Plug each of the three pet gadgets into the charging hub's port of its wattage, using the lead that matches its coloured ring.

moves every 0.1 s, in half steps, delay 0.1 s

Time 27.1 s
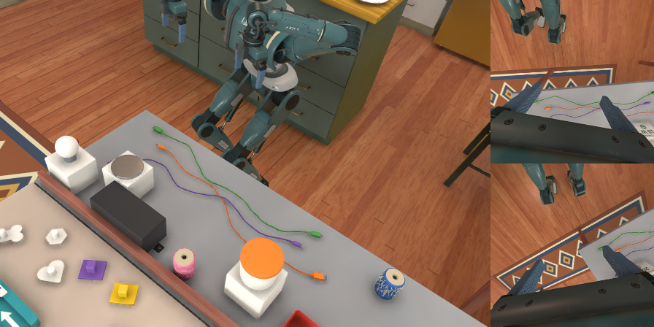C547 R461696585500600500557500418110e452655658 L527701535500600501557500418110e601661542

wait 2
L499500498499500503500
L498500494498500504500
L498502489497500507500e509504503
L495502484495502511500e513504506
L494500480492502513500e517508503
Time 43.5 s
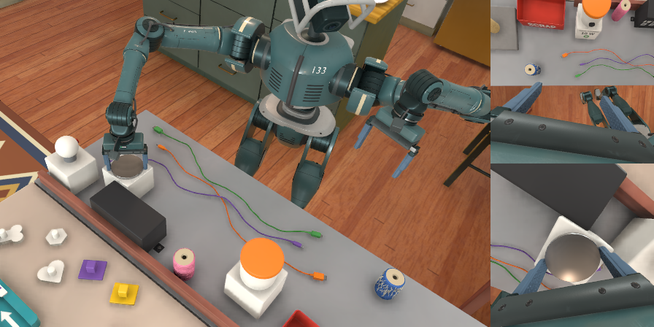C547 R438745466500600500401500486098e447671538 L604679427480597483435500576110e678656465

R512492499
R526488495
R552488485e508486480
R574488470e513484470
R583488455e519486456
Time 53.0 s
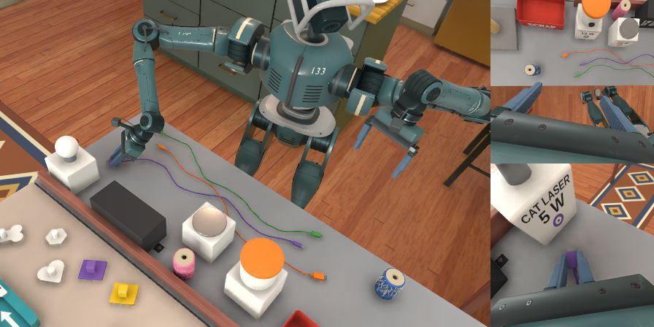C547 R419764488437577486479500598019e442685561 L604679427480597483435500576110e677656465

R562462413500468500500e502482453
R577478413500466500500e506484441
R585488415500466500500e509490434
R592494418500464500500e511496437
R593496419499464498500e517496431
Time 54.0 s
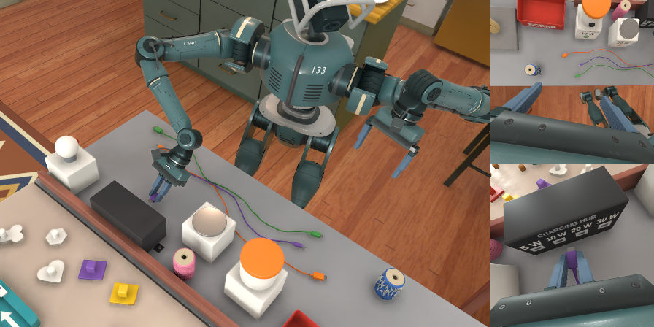C547 R463757445457577453426500568018e449682529 L604679427480597483435500576110e678656465

R555514449500484500500
R533514466
R513510484
R504502495
hold
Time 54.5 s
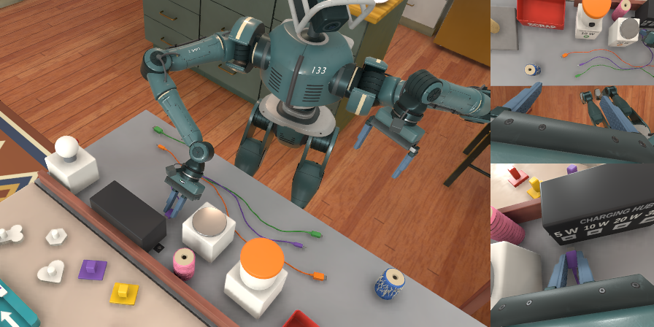C547 R473760435461577449420500560018e455684518 L604679427480597483435500576110e678656465

hold
hold
hold
R498500501
hold
R498500501
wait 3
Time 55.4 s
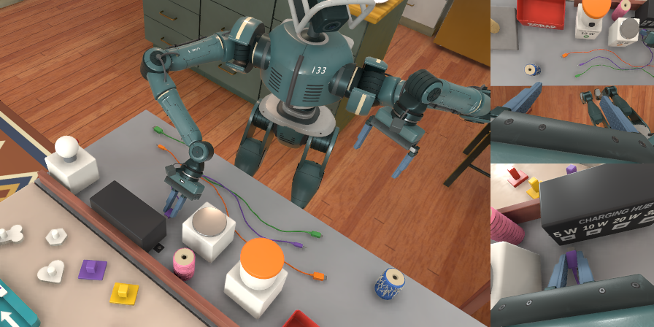C547 R473760435461577449420500560018e455684518 L604679427480597483435500576110e678656465

R496500493
R492498488
R493498486
R490500485
R492500488500498500500
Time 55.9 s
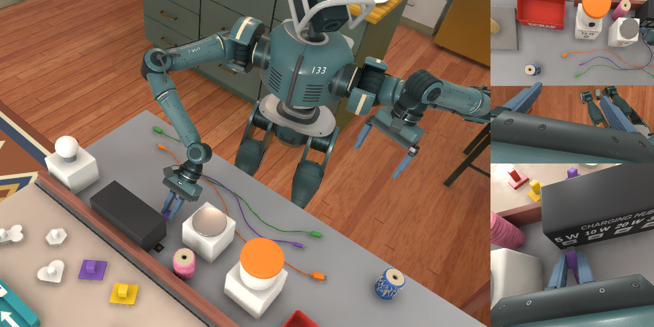C547 R472760433461577449420500560018e455684518 L604679427480597483435500576110e678656465

R494500492
R496500493
R497502495
R494502494
R494502494
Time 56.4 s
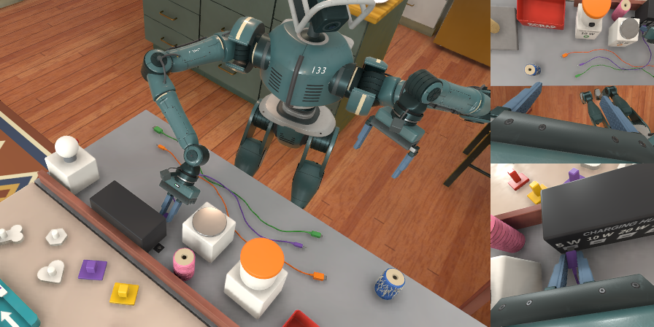C547 R470760431462577449420500560018e456685517 L604679427480597483435500576110e678656465

R493502493
R491500489
R490500488
R488500486
R487500484
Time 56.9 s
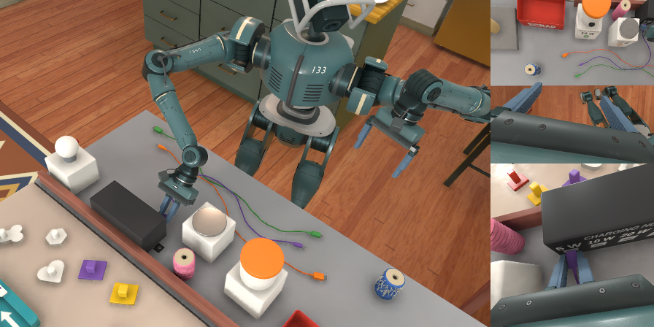C547 R469760430462577449420500560018e456685516 L604679427480597483435500576110e678656465

R487500484
hold
hold
R491500489
R497500495e501496497
R500500500e498496501
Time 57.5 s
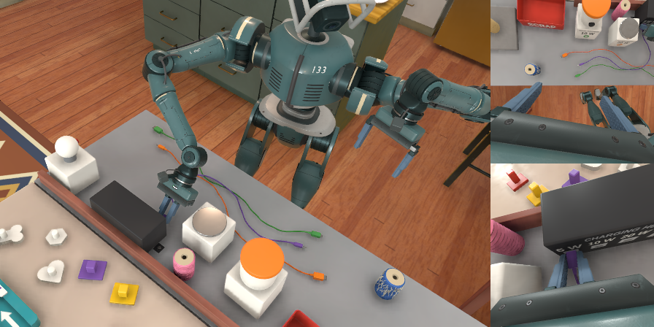C547 R469760429462577449420500560018e456685516 L604679427480597483435500576110e678656465

R502500503e499498503
Re500498500
hold
R504498502
hold
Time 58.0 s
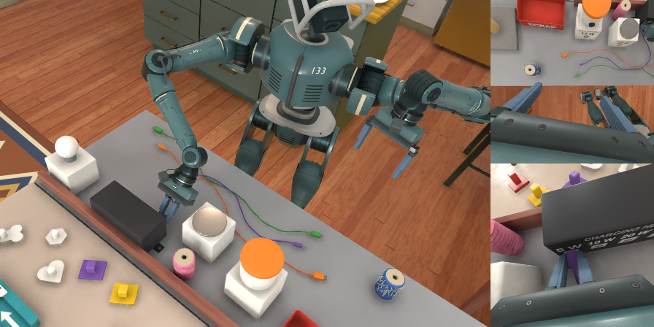C547 R469760429461576448420500560018e456684516 L604679427480597483435500576110e678656465

R500500500500500500500
hold
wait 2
R501500502500500500513
hold
hold
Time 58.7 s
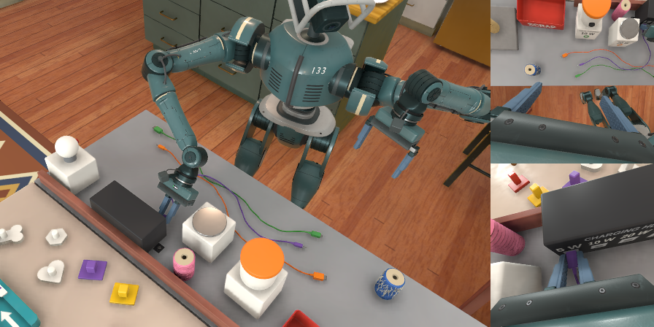C547 R469760429461576448420500560024e456684516 L604679427480597483435500576110e678656465

hold
hold
R503488505
R510474512
R521446517499492498500
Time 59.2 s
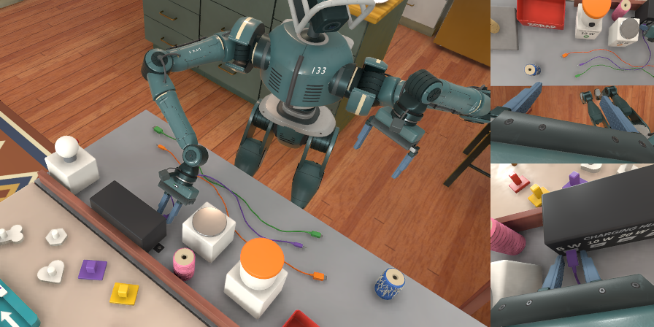C547 R469758430461576448420500560031e456684517 L604679427480597484435500576110e678656465

R533418517500480500500
R558408512498460501500e486444533
R589418504498442501497
R608440496498434501500
R618460489497434499500e507478496
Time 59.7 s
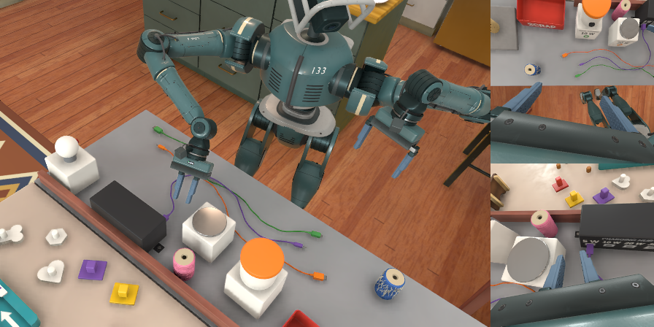C547 R486738433481575437404500529028e453673524 L604679427480597484435500576110e678656465

R626478484497434499500e516482477
R630492483497434499500e523488466
R629502482496432498500e531496456
R628510483496432498500e536494452
R619518484497436499500
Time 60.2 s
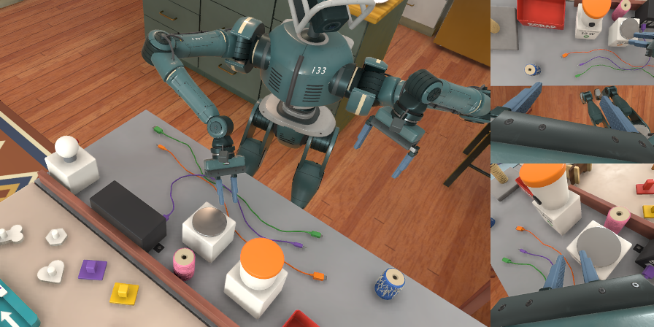C547 R520734429523574436406500467028e458669517 L604679427480597483435500576110e678656465

R610522482497440499500
R606528483498442497497
R604536484498442497500e536592450
R602544483497442499500e539628457
R597562484497438499500e566638454
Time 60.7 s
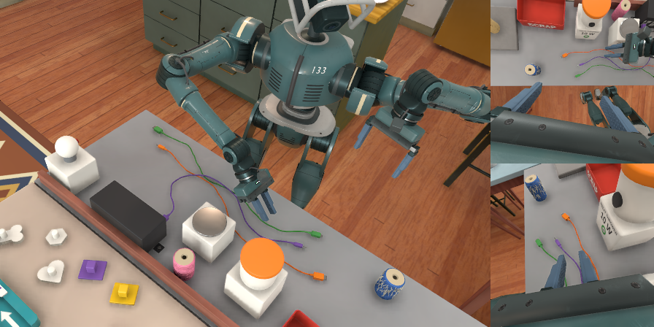C547 R550742424554572457438500422025e469678502 L604679427480597483435500576110e678656465

R594576483498436497500
R573572488498458497500
R541558492497484499500
R515534497
hold
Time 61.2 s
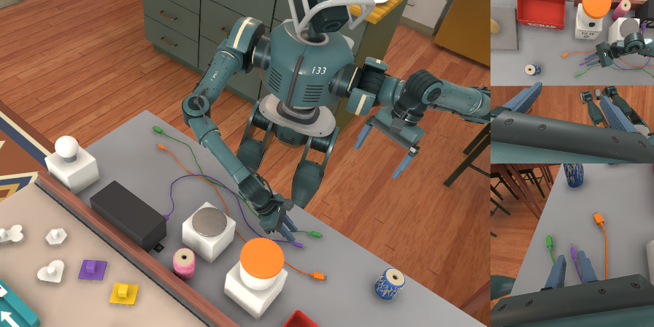C547 R569759421568571479470500405025e488705493 L604679427480597483435500576110e678656465

hold
hold
R499500498
R499502498500500500497
R509510496
R520522494500498500496
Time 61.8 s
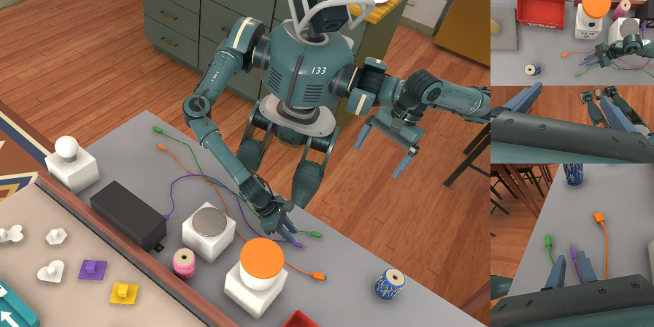C547 R569760421567571478469500405024e489706493 L604679427480597483435500576110e678656465

R526532492500496500500
R525534491
R518528495
R509520499
R502512499
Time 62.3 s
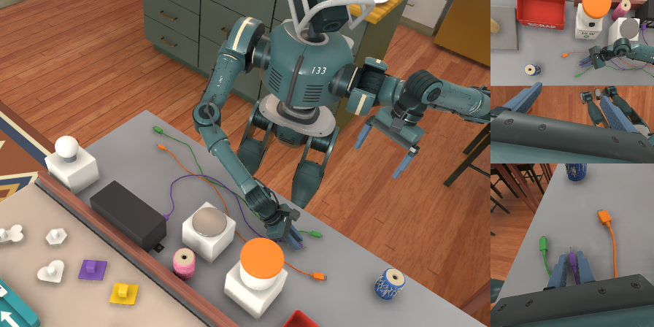C547 R575767419568571480471500404020e497711491 L604679427480597483435500576110e678656465

hold
hold
R500506500500500500481
hold
R500506500
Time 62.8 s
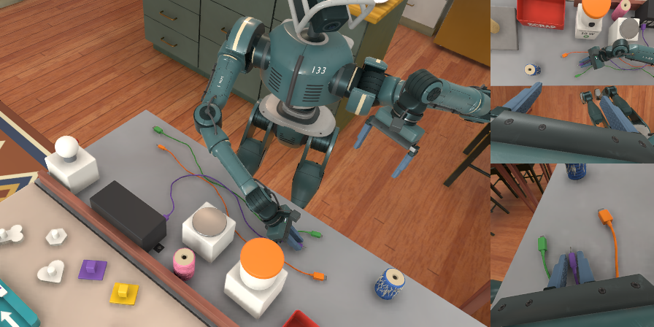C547 R575768419568570479471500404016e497711492 L604679427480597483435500576110e678656465

hold
hold
hold
R501482502
R502454503
R506416513
